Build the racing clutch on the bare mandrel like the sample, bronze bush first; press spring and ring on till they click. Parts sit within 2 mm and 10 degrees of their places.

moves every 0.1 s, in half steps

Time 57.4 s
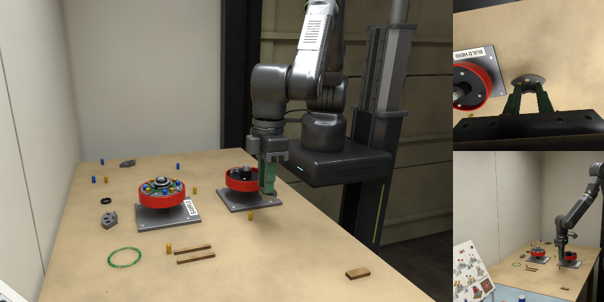C518 R522572411500600500525500403026e559438455

R495452588500496500500
R494466595500494500500
R494480598500494500500
R494492595500494500500
R494500580502496501500
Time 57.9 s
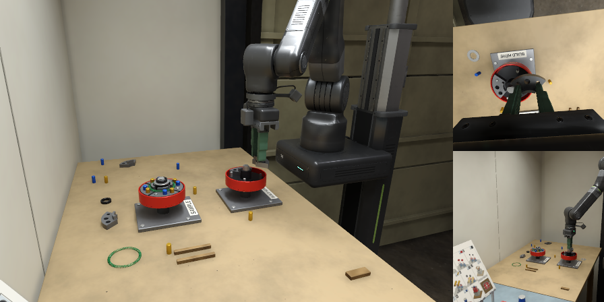C518 R520563439500600499530499405026e562429475

R495506557502496501500
R500508534
R501504514
hold
hold
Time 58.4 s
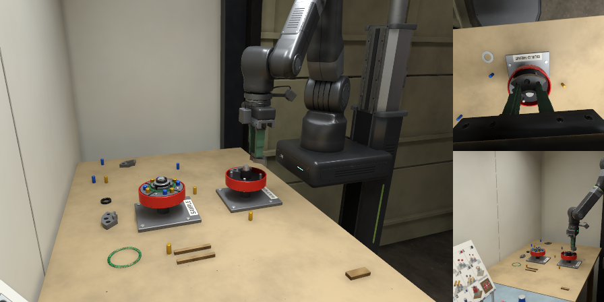C518 R520564447500600500532500405026e562429478

R499516502
R497530503500498500500
R500530503
R500524503
R500516503
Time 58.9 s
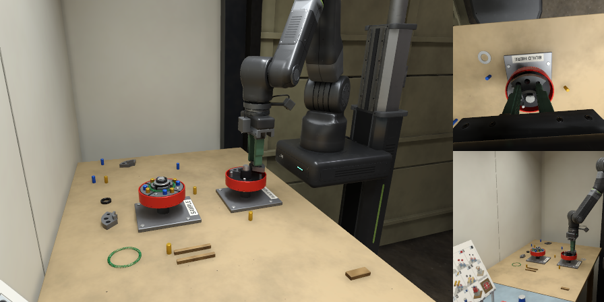C518 R520570448500600500533500406026e558431472

R502510501
R502510501
R502512501
R499516502
R500516500
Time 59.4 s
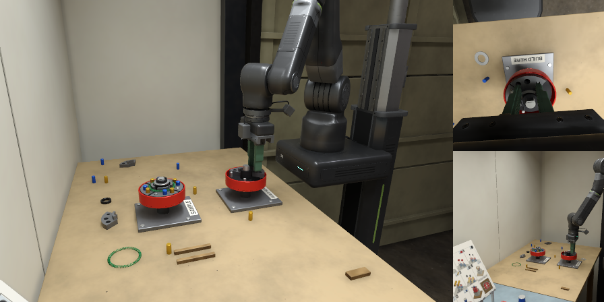C518 R520575448500600500533500406026e555433469

hold
hold
hold
R500500500500500500510
R500500500500500500508
hold
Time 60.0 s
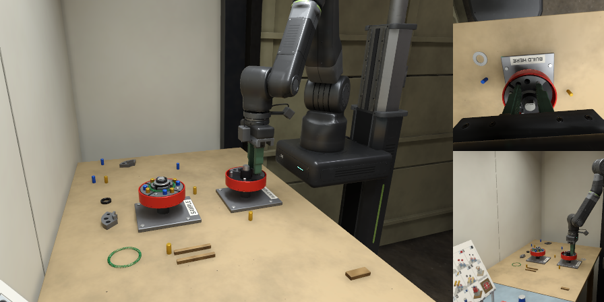C518 R520576447500600500533500406026e554434467

hold
hold
hold
R500496503
R500480503
R497460500
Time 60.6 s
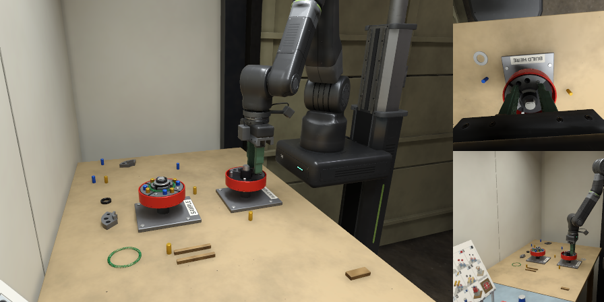C518 R520574447500600500533500406034e555433469

R481450494
R459452486
R432472475
R414494468
R404502464
